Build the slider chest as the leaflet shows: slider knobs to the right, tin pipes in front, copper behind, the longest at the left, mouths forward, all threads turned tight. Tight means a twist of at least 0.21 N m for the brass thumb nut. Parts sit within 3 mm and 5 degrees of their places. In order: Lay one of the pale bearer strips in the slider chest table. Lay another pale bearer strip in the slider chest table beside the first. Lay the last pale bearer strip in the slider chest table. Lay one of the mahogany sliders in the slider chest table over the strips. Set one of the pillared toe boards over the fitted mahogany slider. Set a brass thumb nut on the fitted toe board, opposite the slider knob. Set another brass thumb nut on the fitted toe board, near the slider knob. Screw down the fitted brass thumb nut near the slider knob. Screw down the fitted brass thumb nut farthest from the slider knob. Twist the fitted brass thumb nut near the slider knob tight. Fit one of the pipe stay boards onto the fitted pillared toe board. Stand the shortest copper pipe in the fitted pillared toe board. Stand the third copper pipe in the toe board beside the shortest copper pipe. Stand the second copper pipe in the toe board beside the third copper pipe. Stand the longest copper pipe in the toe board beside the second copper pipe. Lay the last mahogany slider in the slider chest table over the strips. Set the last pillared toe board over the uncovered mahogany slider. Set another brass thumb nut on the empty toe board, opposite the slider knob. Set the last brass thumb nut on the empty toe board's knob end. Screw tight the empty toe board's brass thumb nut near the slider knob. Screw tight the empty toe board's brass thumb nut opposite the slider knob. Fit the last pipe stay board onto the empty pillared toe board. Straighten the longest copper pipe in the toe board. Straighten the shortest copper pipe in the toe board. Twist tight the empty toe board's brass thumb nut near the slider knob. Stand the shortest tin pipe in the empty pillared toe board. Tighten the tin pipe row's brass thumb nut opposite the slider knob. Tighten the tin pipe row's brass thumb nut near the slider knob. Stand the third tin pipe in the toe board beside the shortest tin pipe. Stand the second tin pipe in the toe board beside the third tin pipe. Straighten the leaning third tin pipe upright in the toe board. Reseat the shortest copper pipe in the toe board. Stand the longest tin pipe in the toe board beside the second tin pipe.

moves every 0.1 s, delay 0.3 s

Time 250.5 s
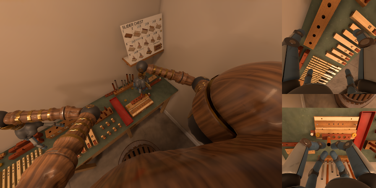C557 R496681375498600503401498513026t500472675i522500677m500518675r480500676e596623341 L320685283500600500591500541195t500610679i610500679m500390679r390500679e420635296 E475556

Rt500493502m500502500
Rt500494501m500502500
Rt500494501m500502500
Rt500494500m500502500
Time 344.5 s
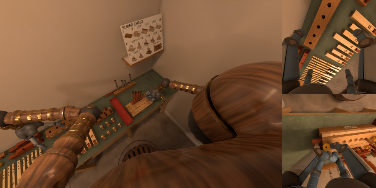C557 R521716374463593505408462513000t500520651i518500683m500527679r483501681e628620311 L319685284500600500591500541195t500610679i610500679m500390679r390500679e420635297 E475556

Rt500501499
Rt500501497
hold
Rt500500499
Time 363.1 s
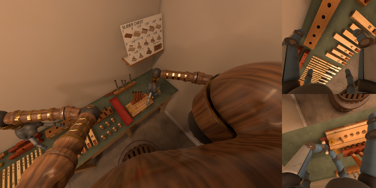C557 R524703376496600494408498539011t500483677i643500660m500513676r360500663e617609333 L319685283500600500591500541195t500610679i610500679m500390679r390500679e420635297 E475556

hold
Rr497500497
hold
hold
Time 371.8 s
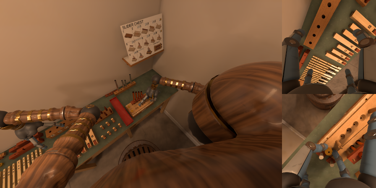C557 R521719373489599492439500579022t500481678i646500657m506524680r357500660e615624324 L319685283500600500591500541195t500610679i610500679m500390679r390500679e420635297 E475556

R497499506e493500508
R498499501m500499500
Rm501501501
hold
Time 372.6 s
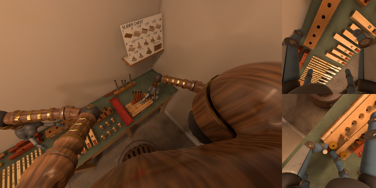C557 R525718377489599492439500580019t500481678i646500657m499519679r357500660e616623325 L319685283500600500591500541195t500610679i610500679m500390679r390500679e420635297 E475556

R488499485t500501500
R481499484
R478499488
R491499486t500508497
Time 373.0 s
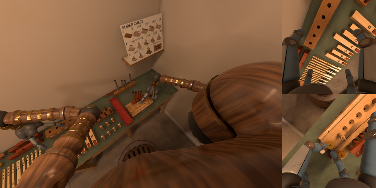C557 R522718378490599492439500580022t500478679i646500657m500520679r357500660e613623326 L319685283500600500591500541195t500610679i610500679m500390679r390500679e420635296 E475556

R507500483t500508497
R515499495t500503499
R514499510t500499500e503494502
R517499512e504492503
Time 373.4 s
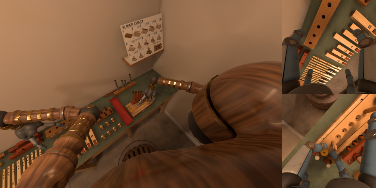C557 R517718371489599492439500579019t500481679i646500657m500520679r356500660e612625326 L320685283500600500591500541195t500610679i610500679m500390679r390500679e420635296 E475556

R519499510m495497499
R507499513m494493498
R492499515m495491496
R486499503m498496498
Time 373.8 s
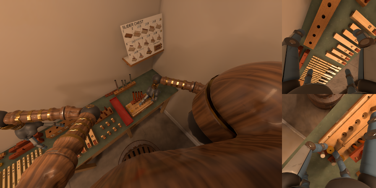C557 R523718374489599492439500579026t500481678i646500657m504527681r356500660e616624324 L320685283500600500591500541195t500610679i610500679m500390679r390500679e420635297 E475556

R486499488m501500500
R481499484
R479499488t500505498
R491499486t500507497
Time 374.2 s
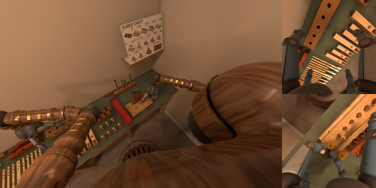C557 R522718377489599492439500579021t500477680i646500657m498518678r356500660e613623326 L319685283500600500591500541195t500610679i610500679m500390679r390500679e420635296 E475556

R507499483t500508497e510499491
R514499495t500503499e510495494
R514499510t500499500e503495501
R517499512t500498501e503495501
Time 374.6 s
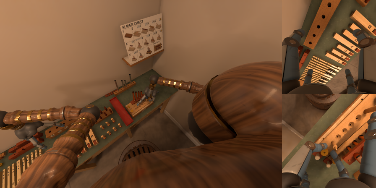C557 R517718371489599492439500579019t500480679i646500657m500519679r356500660e612626326 L320685283500600500591500541195t500610679i610500679m500390679r390500679e420635297 E475556

R519499509e506495498
R507500513m494493497e497497506
R492499515m494491496
R486499503m498496498
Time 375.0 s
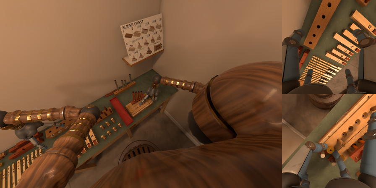C557 R523718374489599492439500579026t500481679i646500657m505527682r356500660e616624324 L320685283500600500591500541195t500610679i610500679m500390679r390500679e420635297 E475556

R486499488m500499500
R481499485t500502499m502501501
R478499488t500504498
R491500486t500507497
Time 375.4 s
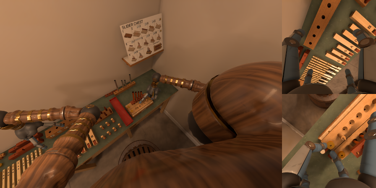C557 R522719378489599492439500580021t500478680i646500657m498519678r356500660e613623327 L319685283500600500591500541195t500610679i610500679m500390679r390500679e420635296 E475556

R507500483t500508496
R514499494
R514498509t500499500
R517499512t500498501m497499499e504493502
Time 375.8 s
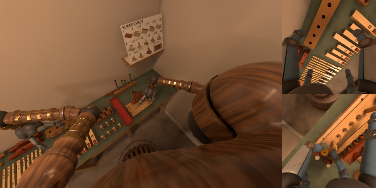C557 R517719371489599492439500579020t500480679i646500657m500520679r356500660e612625326 L320685283500600500591500541195t500610679i610500679m500390679r390500679e420635296 E475556

R519500510m495497498e506492500
R507500513m494493497e497496507
R492499515m495491496
R486498503m498496498
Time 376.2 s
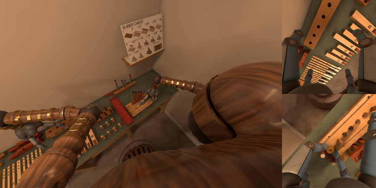C557 R523719374489599492439500579026t500481678i646500657m504527682r356500660e616624324 L320685283500600500591500541195t500610679i610500679m500390679r390500679e420635297 E475556

R486499488m501500500
R481499485
R478499488t500505499
R490499485t500508497
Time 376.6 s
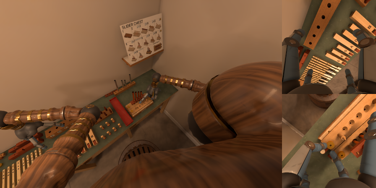C557 R522719377490599492439500579021t500477680i646500657m498518678r356500660e613623326 L319685283500600500591500541195t500610679i610500679m500390679r390500679e420635296 E475556

R507500483t500508497
R514499494t500503498
R514499509t500499500
R517499512m497499500e504493502
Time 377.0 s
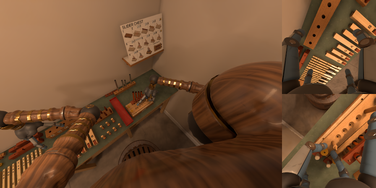C557 R517719371489599492439500579019t500481679i646500657m500519679r356500660e612625326 L320685283500600500591500541195t500610679i610500679m500390679r390500679e420635297 E475556

R519499510m495498499e506492500
R507499513m494493497e497496507
R492499516m494490496e486500515
R486499503m497496499e487503511
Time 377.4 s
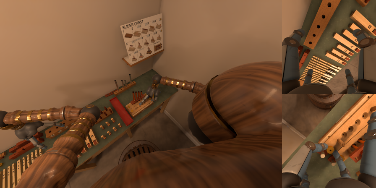C557 R522719373489599492439500579025t500481678i646500657m506526681r356500660e616624324 L320685283500600500591500541195t500610679i610500679m500390679r390500679e420635297 E475556

R486499488m499500500e494504502
R481499484m502501501e492506502
R477499486e489507505
R489499484t500507497m501501500e498505499
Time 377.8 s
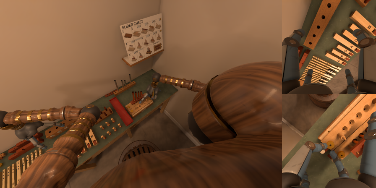C557 R522719378489599492439500580019t500479679i646500657m498518678r356500660e613623327 L319685283500600500591500541195t500610679i610500679m500390679r390500679e420635296 E475556

R506499483t500509497e510501490
R514500495t500503499
R514499510t500499500
R517499512
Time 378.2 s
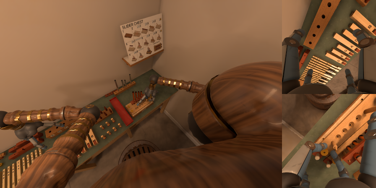C557 R517718371489599492439500579020t500480679i646500657m500519679r356500659e612624327 L319685283500600500591500541195t500610679i610500679m500390679r390500679e420635297 E475556

R520500508m495497499
R512500508m494493497
R501499509m496490496
R496498507m500497499
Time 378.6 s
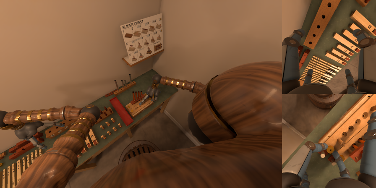C557 R524719374489599492439500579026t500480678i646500657m503527681r356500659e616623324 L320685283500600500591500541195t500610679i610500679m500390679r390500679e420635296 E475556

Rm501500500
hold
hold
R495499502
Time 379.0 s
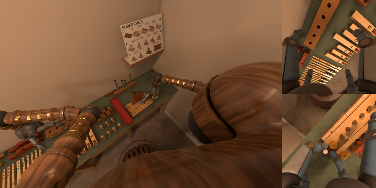C557 R525719377489599492439500580018t500480678i646500657m499518678r356500659e615623325 L319685283500600500591500541195t500610679i610500679m500390679r390500679e420635297 E475556

R490499504
R488499496
R488499486t500501500m501500500
R481499484e492504504
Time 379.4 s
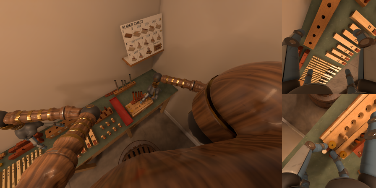C557 R524719378489599492439500580019t500480678i646500657m499519679r356500659e615623326 L319684283500600500591500541195t500610679i610500679m500390679r390500679e420635297 E475556

R478499487t500505498e489504507
R492499486t500508497
R508499484t500508497
R514499495t500502499
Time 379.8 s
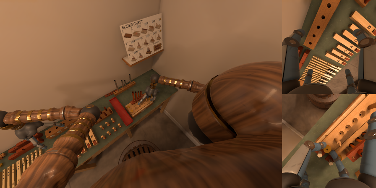C557 R517719374489599492439500579026t500474681i646500657m500519679r356500659e612624327 L319684283500600500591500541195t500610679i610500679m500390679r390500679e419635297 E475556

R514499509t500499500
R517500512t500498501m497499500
R519500510m495497499
R508499514m494493497
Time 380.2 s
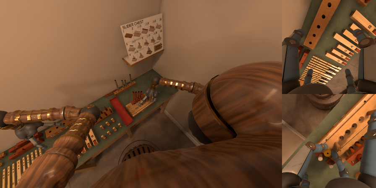C557 R520719371489599492439500580019t500482678i646500657m504521679r356500659e615624324 L320685283500600500591500541195t500610679i610500679m500390679r390500679e420635297 E475556

R492499515m494490496
R486499503m498496499
R486499488m499500500e494502504
R481499485t500502499e492503505
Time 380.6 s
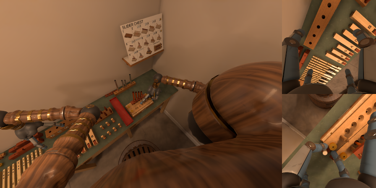C557 R524719377489599492439500580021t500480679i646500657m501521679r356500659e616623324 L319685283500600500591500541195t500610679i610500679m500390679r390500679e420635297 E475556

R478499487t500504498
R491499486t500507496
R507499483t500508496
R514499494t500502499
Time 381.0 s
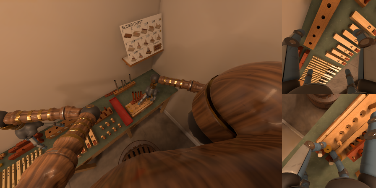C557 R517719374489599492439500579025t500474682i646500657m499519679r356500659e612624327 L319685283500600500591500541195t500610679i610500679m500390679r390500679e419635297 E475556

R514499509t500500501
R517499512t500499501
R519499509t500499501m495496499
R512499509m494492497
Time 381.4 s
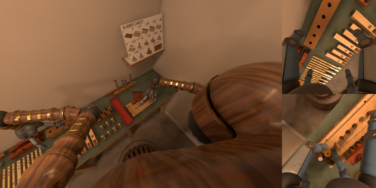C557 R520719371489599492439500580021t500482678i646500657m503522680r356500659e615624324 L320685283500600500591500541195t500610679i610500679m500390679r390500679e420635297 E475556

R502499510m495490496
R497499507m499496498
Rm501500500
hold
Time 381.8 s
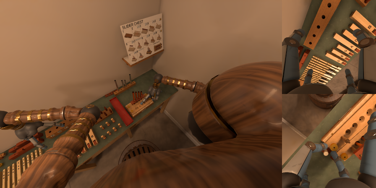C557 R525719376489599492439500580020t500481679i646500657m500520679r356500659e617623323 L319685283500600500591500541195t500610679i610500679m500390679r390500679e420635296 E475556

hold
Rt500497500m500503501
Rt500493500m500508500
hold
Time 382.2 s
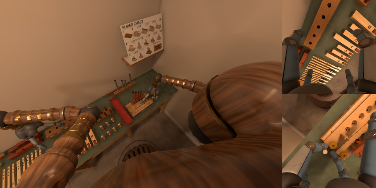C557 R525719377489599492439500580019t500480679i646500657m500519678r356500659e615623325 L319685283500600500591500541195t500610679i610500679m500390679r390500679e420635296 E475556

hold
hold
hold
R499499498
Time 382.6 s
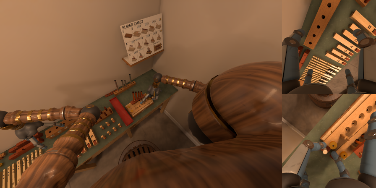C557 R525719377489599492439500580031t500474679i646500657m500525678r356500659e615623325 L319685283500600500591500541195t500610679i610500679m500390679r390500679e420635297 E475556

R496499496
R492498493e496500505
R490498492
R491498493500498500500
R495499495499492501500
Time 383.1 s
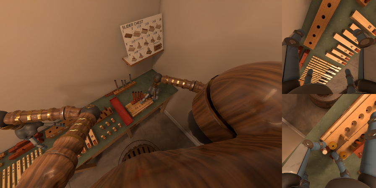C557 R524719377489599492439500580033t500474679i646500657m500527679r356500659e615623325 L319685283500600500591500541195t500610679i610500679m500390679r390500679e420635297 E475556

R498500498498486502500
R500501500498483502500
R500501500498483501500
R499501500499483501500
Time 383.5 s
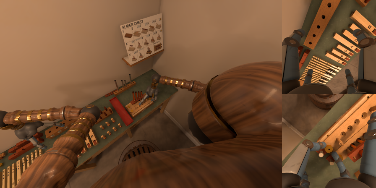C557 R521718374489599491435500576033t500474679i646500657m500527679r356500659e614622327 L319685283500600500591500541195t500610679i610500679m500390679r390500679e420635297 E475556

R499500500499485501500
R499500499499491501500
hold
Rt500499500
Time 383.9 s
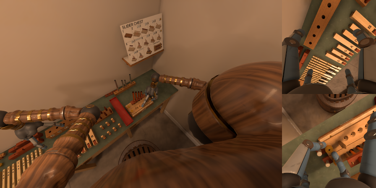C557 R521719374490598485420500560033t500474679i646500657m500527679r356500659e612619331 L319684283500600500591500541195t500610679i610500679m500390679r390500679e420635297 E475556

hold
Rt500503500m500498500r498500498
R500499499t500504500m500496500
hold
Rt500505500m500495500
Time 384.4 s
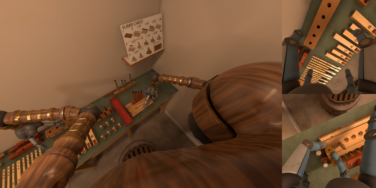C557 R520719374490598483413500550033t500474679i646500657m500527679r356500659e611619332 L319684283500600500591500541195t500610679i610500679m500390679r390500679e420635297 E475556

Rt500499500m500495500
Rt500499500m500495500
Rt500507497i499500501m500491496r498500498
Rt500520489i496500503m500476484r501500501
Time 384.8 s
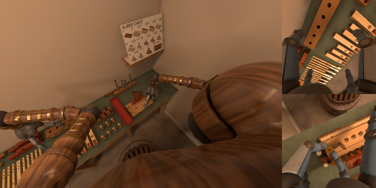C557 R521719374490598483414500550026t500477679i646500657m500523679r357500660e611619332 L319684283500600500591500541195t500610679i610500679m500390679r390500679e420635297 E475556

Rt500531480i492500506m500463471r505500504
Rt500530480i492500507m500462470r508500506
Rt500523486i492500506m500469479r509500507
Rt500518489i492500506m505476485r508500506
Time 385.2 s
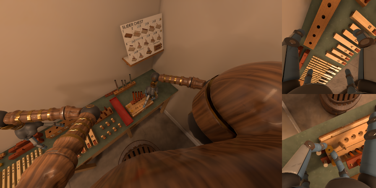C557 R521719374490598483414500550021t500479678i643500660m500520678r358500661e612619332 L320685283500600500591500541195t500610679i610500679m500390679r390500679e420635297 E475556

Rt500521487i491500507m507473482r508500505
Rt500524485m507469478r506500504
Rt500527482m507465474r505500503
Rt500528481m507463472r506500503
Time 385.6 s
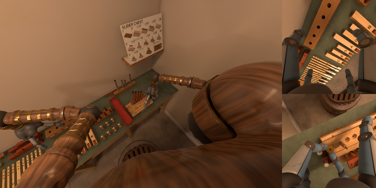C557 R521719375490598484414500550016t500481677i630500670m496517676r367500669e611619332 L319684283500600500591500541195t500610679i610500679m500390679r390500679e420635296 E475556

R497498496500505500500r504500502e498500501
R496498496500510500500t499527481i499500500r504500502
R495498496500513501500t499528481r505500502
R494498496500514501500t499528480i498500501
